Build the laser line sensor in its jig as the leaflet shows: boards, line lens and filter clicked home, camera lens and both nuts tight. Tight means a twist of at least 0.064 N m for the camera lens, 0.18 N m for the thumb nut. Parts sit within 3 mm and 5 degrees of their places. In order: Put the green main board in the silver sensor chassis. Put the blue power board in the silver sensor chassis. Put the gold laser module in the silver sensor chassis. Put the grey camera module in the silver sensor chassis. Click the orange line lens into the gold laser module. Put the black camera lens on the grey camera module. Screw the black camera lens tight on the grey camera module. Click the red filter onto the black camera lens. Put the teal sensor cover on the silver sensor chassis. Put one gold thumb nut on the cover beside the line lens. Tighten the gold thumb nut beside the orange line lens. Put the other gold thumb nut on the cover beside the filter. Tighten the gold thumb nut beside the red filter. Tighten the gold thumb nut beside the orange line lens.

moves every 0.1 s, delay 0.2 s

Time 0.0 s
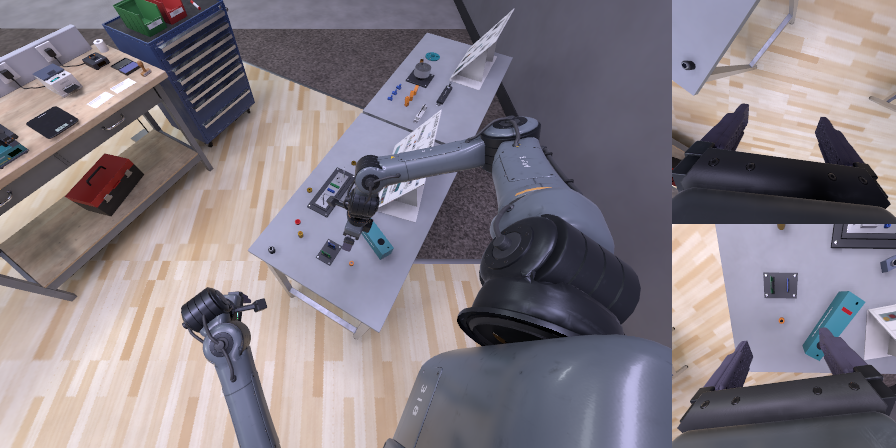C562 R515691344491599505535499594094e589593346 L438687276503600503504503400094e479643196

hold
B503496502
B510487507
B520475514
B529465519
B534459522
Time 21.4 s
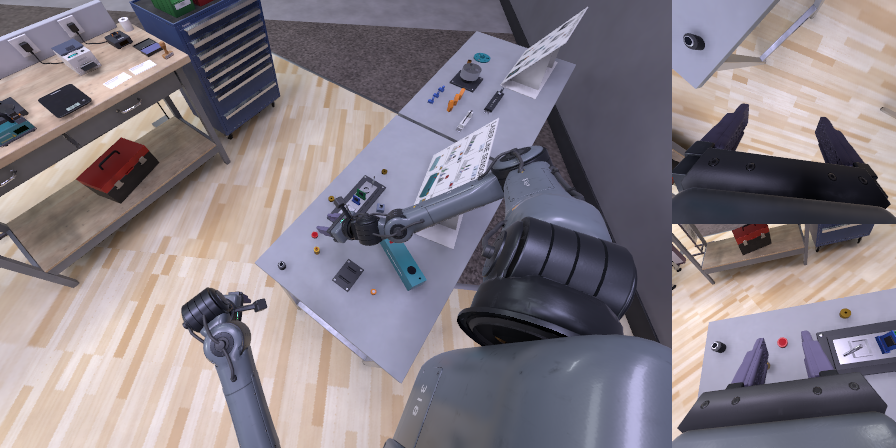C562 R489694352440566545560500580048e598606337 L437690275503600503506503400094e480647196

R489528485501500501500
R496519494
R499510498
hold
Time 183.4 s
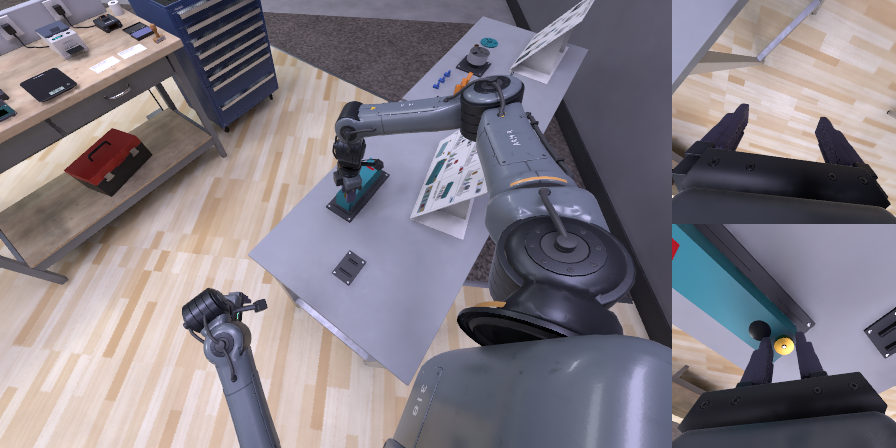C562 R508685375501600499541499409034e569583354 L434693275503600503505503400094e477648195

R501500500500443500500
R499500500500443500500
R500501500500442500500
R500500500500442500500
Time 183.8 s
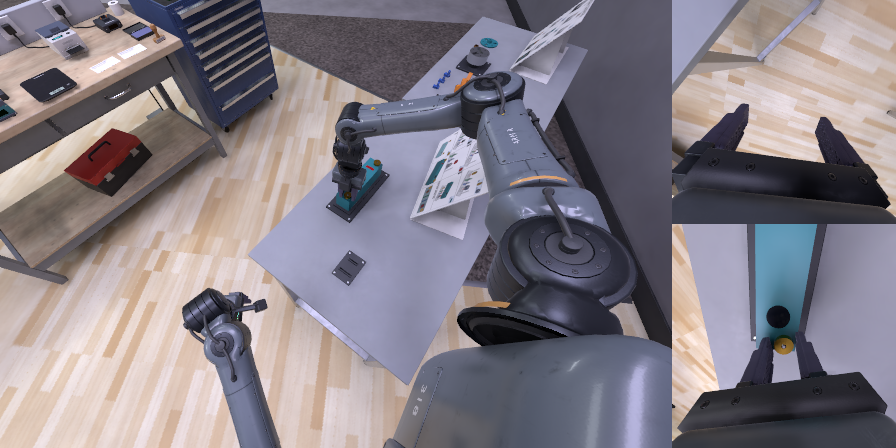C562 R508685375500600500597500474034e569581355 L434693275503600503505503400094e477648196

R500500500500442500500
R500500500500442500500e498496501
R500500500500442500500
R500500500500443500500
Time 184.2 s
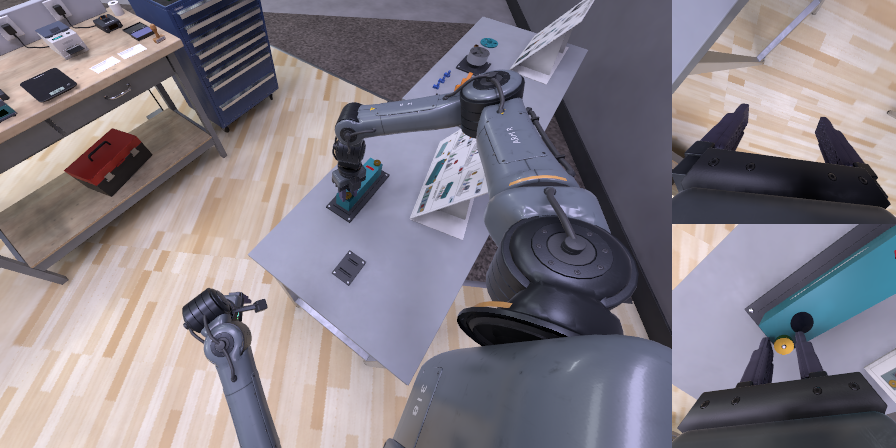C562 R508685375501600500581499559034e568581355 L434693275503600503505503400094e477648196

R500500500500443500500
R500500500500467501482
R500500500500512500500
R501500500500530500500
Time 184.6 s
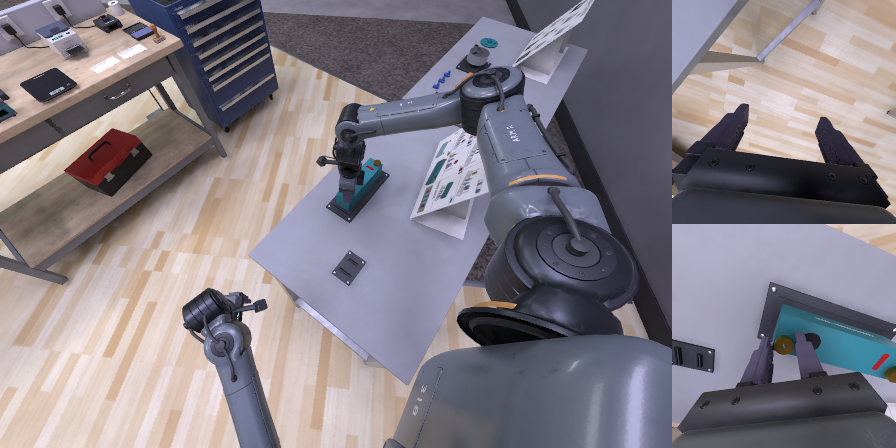C562 R508685375500600501506499600034e568579355 L434693275503600503505503400094e477648196

R500500500500518500500
hold
hold
hold
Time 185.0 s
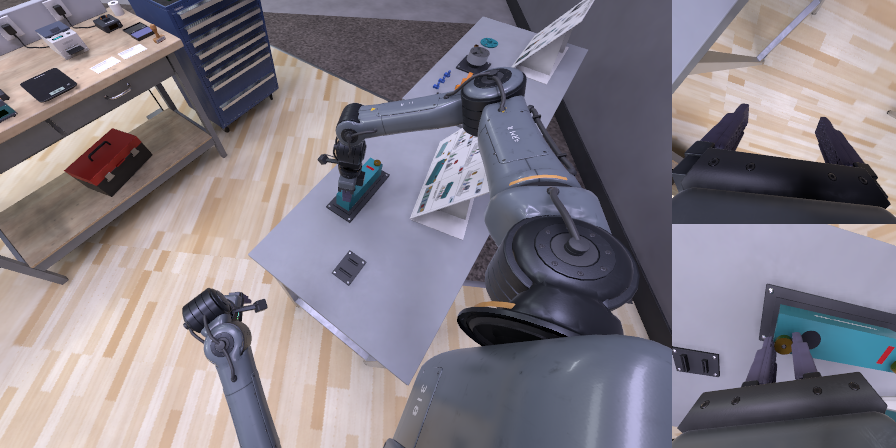C562 R508685375500600501526499597025e569580355 L434693275503600503505503400094e477648196

hold
R500500500500525500500e500499500
R500500500500549500500
R500500500500557500500
R500500500500558500500
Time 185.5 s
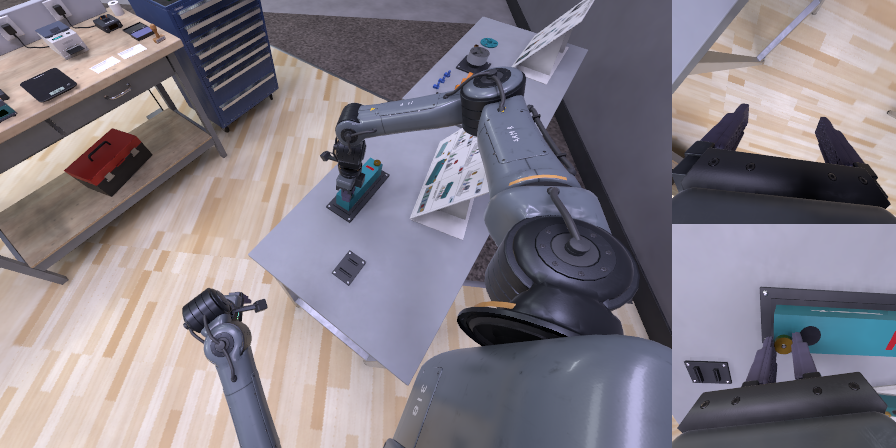C562 R508685375500600500550499587025e568580355 L434693275503600503505503400094e477648196

R500500500500559500500e500501500
R500500500500559500500
R500500500500558499500
R500500500500558499500
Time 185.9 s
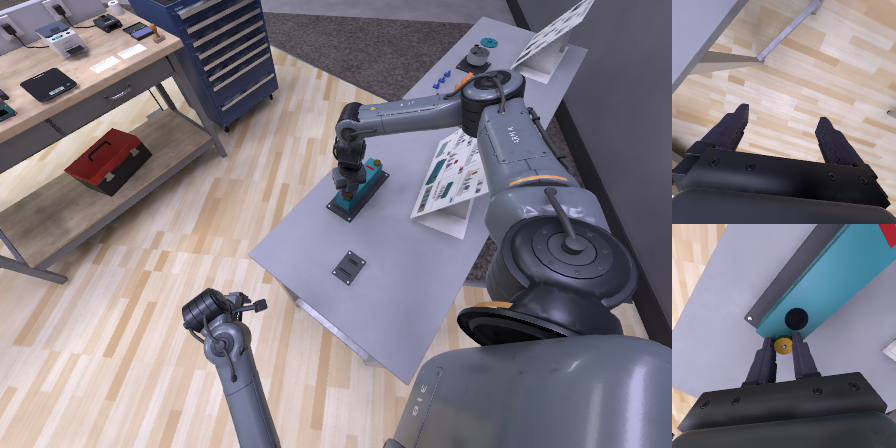C562 R508685375500600500599500516025e569581355 L434693275503600503505503400094e477648196

R500500500501558500500
R500500500500555500500
R500500500500542500500
R500500500500527500500e498498501
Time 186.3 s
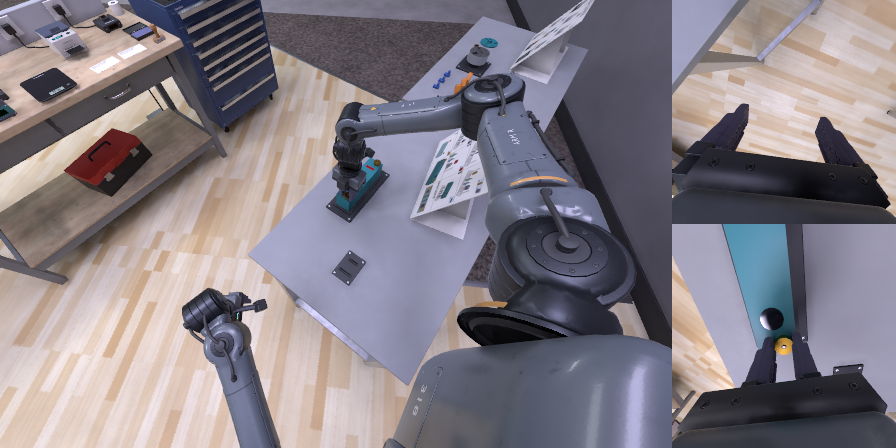C562 R508685375500600500576500434025e569582354 L434693275503600503505503400094e477648195

R500500500500521500500
R500500500500520500500
R500500500500520500500
R500500500500522500500
